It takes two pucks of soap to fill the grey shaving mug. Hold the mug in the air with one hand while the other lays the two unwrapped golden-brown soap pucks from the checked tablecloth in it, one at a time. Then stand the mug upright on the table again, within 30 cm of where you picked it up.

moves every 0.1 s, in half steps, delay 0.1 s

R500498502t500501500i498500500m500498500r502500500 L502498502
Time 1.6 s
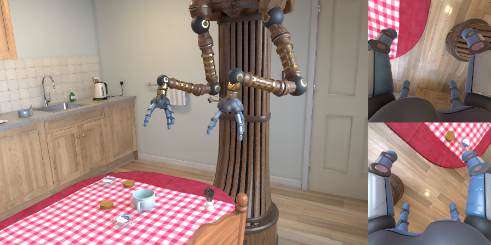C513 R456604699488588455417516553195t500390679i609500679m500609679r391500679e550563786 L551599621483598504451488586195t500610679i610500679m500390679r390500679e655550662

Rt500505501i492500502m500492502r508500502
Rt500525508i484500505m500484505r516500505
R502500502t500525507i484500504m500484504r516500504
Rt500526506i483500504m500483504r517500504
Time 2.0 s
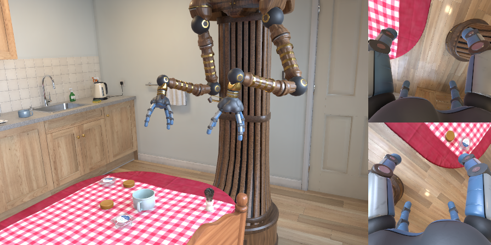C513 R456604699488588455417516553174t500406684i599500682m500599682r401500682e550563786 L551599621483598504451488586195t500610679i610500679m500390679r390500679e655550662

Rt500526503i483500503m500483503r517500503
Rt500526501i483500502m500483502r517500502
Rt500526499i484500501m500483501r516500501
Rt500520498i488500500m500483501r512500500
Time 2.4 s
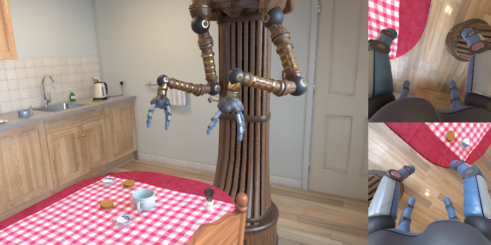C513 R456604699488588455417516553119t500439688i578500686m500578686r422500686e550563786 L551599621483598504451488586195t500610679i610500679m500390679r390500679e655550662

Rt500516496i491500499m500483499r509500499
Rt500512496i493500499m500483499r507500499
Rt500510495i494500499m500484498r506500499
Rt500509494i494500498m500484497r506500498
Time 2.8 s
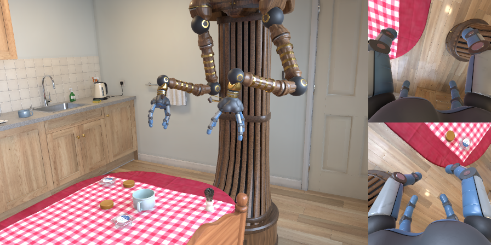C513 R456604699488588455417516553078t500460684i566500685m500558685r434500685e550563786 L551599621483598504451488586195t500610679i610500679m500390679r390500679e655550662

Rt500506496i495500498m500484496r505500498
Ri495500498m500484496r505500498
Ri495500498m500485495r505500498
R501498504i495500498m500485495r505500498
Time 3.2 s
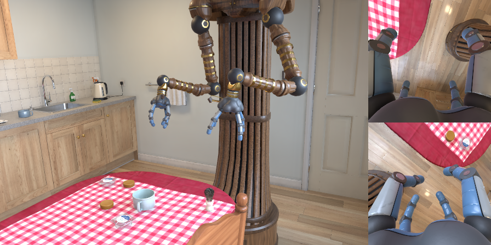C513 R456604699488588455417516553051t500467679i560500682m500538681r440500682e550563786 L551599621483598504451488586195t500610679i610500679m500390679r390500679e655550662

Ri495500498m500485494r505500498
Ri495500497m500486493r505500497
Rm500486493
Ri498500499m500487492r502500499
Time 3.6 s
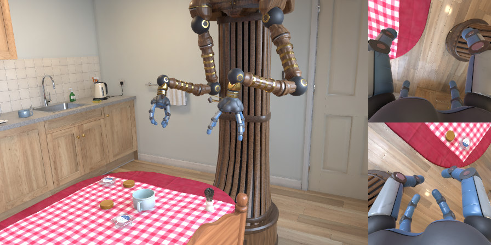C513 R456604700488588455417516553033t500467679i553500679m500520673r447500679e550563786 L551599621483598504451488586195t500610679i610500679m500390679r390500679e655550662

R498498498m500487492 L498496500t500497500i496500500m500503500r504500500
R493490483498504498500m500487491 L487488494499498506500t500491500i491500500m500509500r509500500
R485484461495508493500m500488490 L474478485500496510500t500488500i488500500m500512500r512500500
R476476441494512491500m500488490 L462466475501496516500i494500500m500507500r506500500
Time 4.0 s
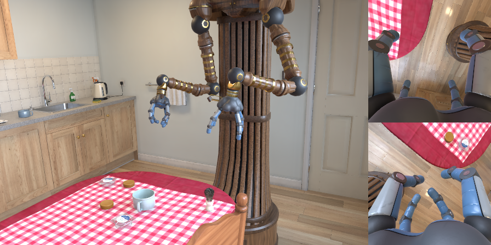C513 R455603697489588454418518555017t500467679i552500679m500504663r448500679e549563785 L549597620481598504450487586187t500603679i603500679m500397679r397500679e655550661

R468470425494516489500m500489490 L451458467500494520500t500495502i489500503m500510503r511500503
R464466415492518488500m500490489 L443450464500492524500t500504500i498500500m500501500r502500500e482490476
R463462408490518488500m500490489 L440448461499492526500t500501499i499500499m500501499r501500499e484488475
R464462406490518486500m500491488 L442446461499492526500t500499499e481488478
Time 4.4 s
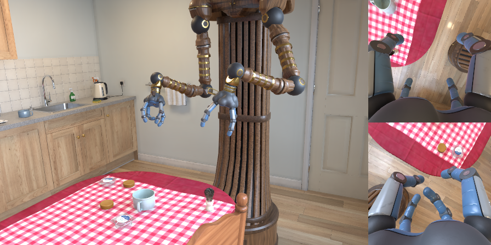C513 R447597679490587451428528563004t500467679i552500679m500491650r448500679e535566776 L537588612466594504449478583174t500599680i594500680m500405680r406500680e651549657

R466462407490518486500m500491488 L442446461499492526500t500493501i493500501m500507501r507500501e479490480
R465462409490518488500m500492488 L440446459499490526500t500483502i476500502m500524502r525500502e479490480
R463460408490520488500m500493488 L440446461499490526500t500499500i501500500m500499500r499500500e479490480
R464460406490520486500m500493487 L440446461499492528500e479490480
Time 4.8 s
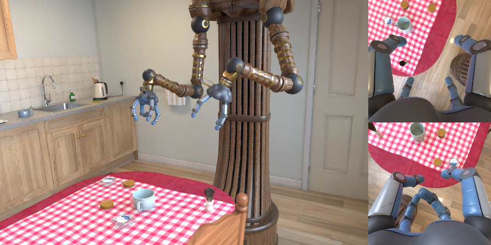C513 R439589658492584447441539571000t500468679i552500679m500480636r448500679e518565765 L523576602449586502448468580150t500587681i582500681m500418681r418500681e646546652

R464462406490518486500m500494487 L440448461499492528500i514500498e477490482
R463462408490518488500m500496489 L440448459499492526500t500503499e475488481
R464462406490520488500m500498491 L440448459499492526500m500498499e475488483
R464462406488520488500m500500493 L440450461499490528500e474490485
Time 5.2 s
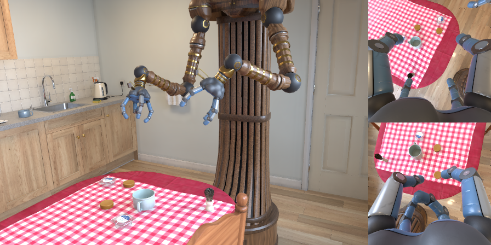C513 R431581636493582443456549575000t500468679i552500679m500474621r448500679e502560753 L509565593434575499451458577170t500595679i595500679m500405679r405500679e641543647

R465460409488520488500m500500494 L440450461499490528500e472490485
R463460408490520488500 L438450459499490528500e470488485
R464462406490520488500m500500498 L438452459499490528500e466488484
R464462406490520488500 L438456459499490528500e464488486
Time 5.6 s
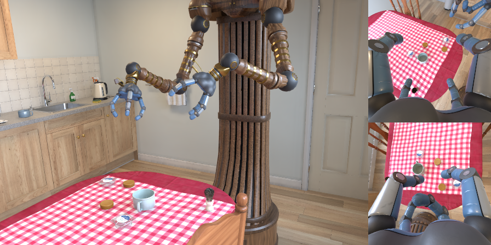C513 R423573615492579439473558577000t500468679i552500679m500474614r448500679e490552739 L494553584421561494455448573171t500595679i595500679m500404679r405500679e635540643

R466462407490518488500 L436456458499490528500e462488487
R466460407490518488500 L436456458499490530500e458486486
R463460408488520488500 L436458458499490530500e456484486
R463460408488520488500 L434460458499490528500
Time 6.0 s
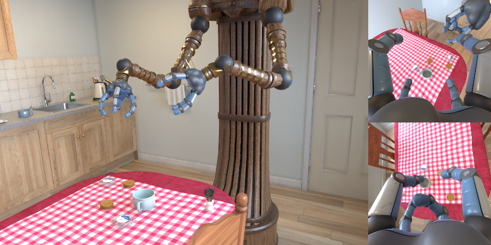C513 R414565594491575435491564576000t500468679i552500679m500474614r448500679e481541724 L479544574411544489462439570171t500595679i595500679m500404679r405500679e627537640

R467462411490520488500 L436462458499490528500
R471466422492518490500 L444470462499490526500
R477472435493514493500 L453476469500492522500
R484478453493512495500 L465480478499494516500
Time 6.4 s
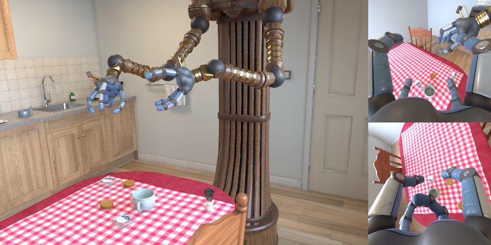C513 R407557575489572432507569572000t500468679i552500679m500474614r448500679e475526709 L465536564405526484470432567171t500595679i595500679m500404679r405500679e617534638

R489484470494508497500 L478484486498494512500
R496492487
L500498502
L504498503
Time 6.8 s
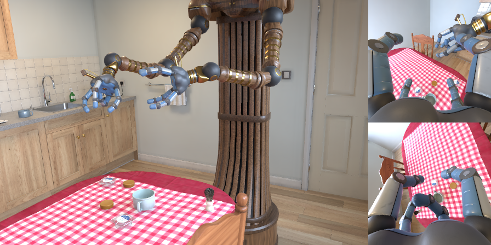C513 R404555568488571430512571570000t500468679i552500679m500474614r448500679e473518703 L460533561404519481473431567171t500595679i595500679m500404679r405500679e612532638

hold
hold
R502502502 L502502502
R502508502e493496493 L502508502e495500491
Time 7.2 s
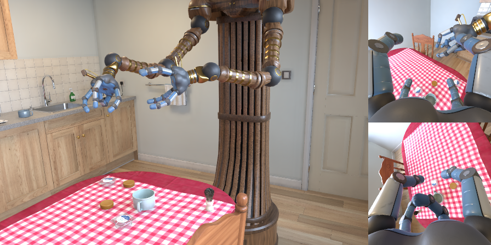C513 R404555568488571430512571570000t500468679i552500679m500474614r448500679e473519703 L460533561404519481473431567171t500595679i595500679m500404679r405500679e612532638

R504514503e493506493 L504514503e495510491
R504520503e495512493 L504520503e493518493
R504524501e495516491 L502524502e493522495
R504532503e495522491 L504532503e493530495
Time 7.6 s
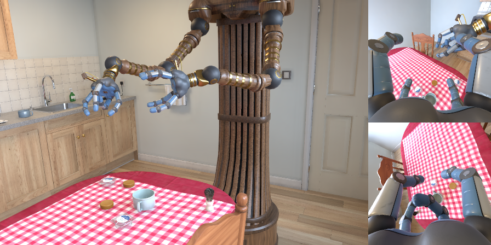C513 R404559568488571430512571570000t500468679i552500679m500474614r448500679e473522703 L460538561404519481473431567171t500595679i595500679m500404679r405500679e612535637

R504538503e495528491 L504538503e492534497
R502544502e497530491 L502544502e490536498
R502548502e497530491 L501548504e490538498
R504548503e497530491 L503548505e492538499
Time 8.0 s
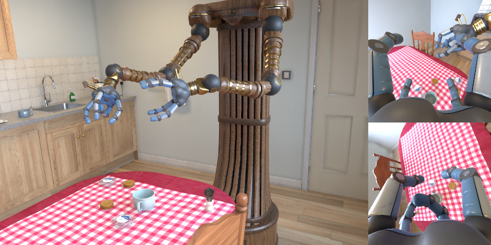C513 R404569568488571430512571570000t500468679i552500679m500474614r448500679e473531703 L460547561404519481473431567171t500595679i595500679m500404679r405500679e612544637

R504540503e495528493 L504542503e492536497
R504536503e495528491 L504536503e490534496
R502534502e495528491 L504534503e490534496
R504536503e495528491 L501538504e493534495
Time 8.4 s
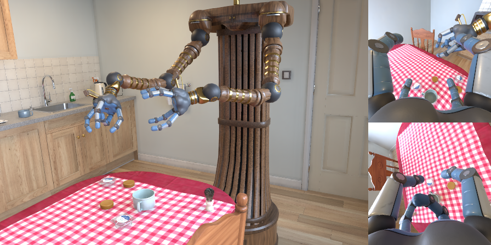C513 R404579568488571430512571570000t500468679i552500679m500474614r448500679e473540703 L461557561404519481473431567171t500595679i595500679m500404679r405500679e612553638

R502538502e495528491 L501540504e493534495
R502540502e497528491 L502540502e492536497
R502540502e497530491 L504540503e492536497
R504538503e495530493 L504538503e492536497
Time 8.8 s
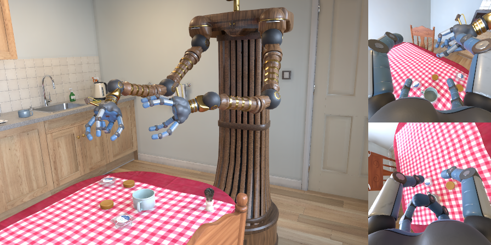C513 R404588568488571430512571570000t500468679i552500679m500474614r448500679e473549703 L460566561404519481473431567171t500595679i595500679m500404679r405500679e612562638

R504540503e495530493 L504538503e492536497
R502538502e495530491 L502538502e492534497
R502540502e497530491 L502540502e492536497
R502538502e497530491 L502538502e492536497
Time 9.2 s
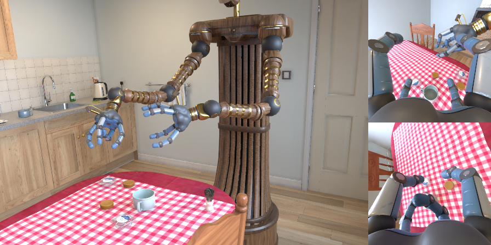C513 R404597568488571430512571570000t500468679i552500679m500474614r448500679e473558703 L460576561404519481473431567171t500595679i595500679m500404679r405500679e612572638

R504536503e495530493 L504538503e492536497
R504534503e495530493 L504536503e492534497
R502540502e497528493 L502540502e492536497
R502540502e497530491 L501540504e492536497
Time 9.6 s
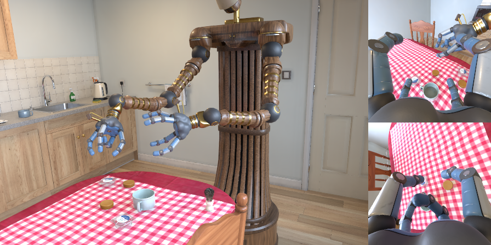C513 R404606568488571430512571570000t500468679i552500679m500474614r448500679e473567703 L461585561404519481473431567171t500595679i595500679m500404679r405500679e612581638

R502538502e497530493 L502538502e492536497
R504538503e497530493 L504538503e492536497
R504538503e497530493 L504538503e492534497
R504536503e497528493 L502536502e492534497
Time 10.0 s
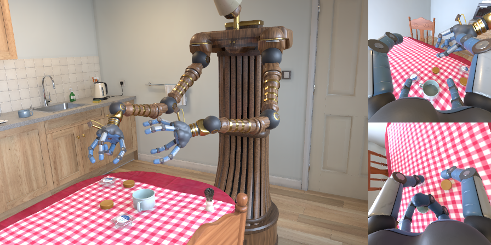C513 R404615568488571430512571570000t500468679i552500679m500474614r448500679e473576703 L461594561404519481473431567171t500595679i595500679m500404679r405500679e612590638

R502534502e495528493 L502534502e493534495
R502538502e495530493 L502538502e495536495
R502540502e497530491 L502540502e494538497
R502540500e497530491 L502540502e492538497
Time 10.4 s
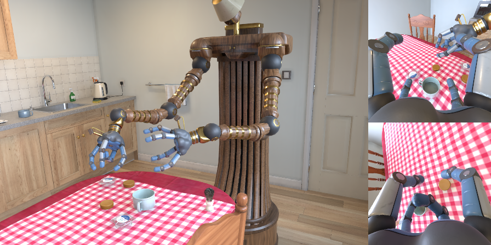C513 R404624568488571430512571570000t500468679i552500679m500474614r448500679e473585703 L460603561404519481473431567171t500595679i595500679m500404679r405500679e612599638

R504538501e497532493 L504538503e494538497
R502540502e497532493 L504540503e494538497
R501540504e497532493 L502542502e492538499
R502538502e497532493 L502538502e492536497
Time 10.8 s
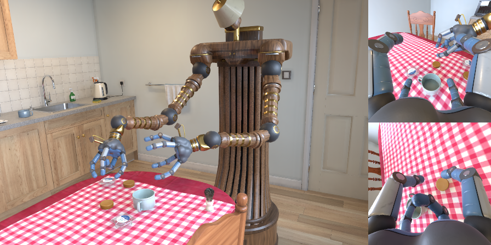C513 R404634568488571430512571570000t500468679i552500679m500474614r448500679e473594703 L461612561404519481473431567171t500595679i595500679m500404679r405500679e612608638

R502538502e497532493 L502538502e494536497
R502540502e497532493 L502540502e494538497
R504540503e497532493 L502542502e494538499
R504538501e497530493 L502538502e494536497
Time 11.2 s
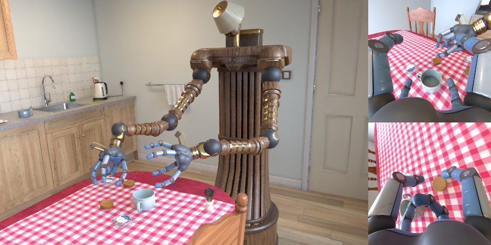C513 R404643568488571430512571570000t500468679i552500679m500474614r448500679e473604703 L460621561404519481473431567171t500595679i595500679m500404679r405500679e612617638

R502536500e495530493 L504536503e494536497
R502532502e495530493 L504532503e495536495
R502526502e495530493 L502528502e495534495
R502520502e497522493 L502520502e495526495
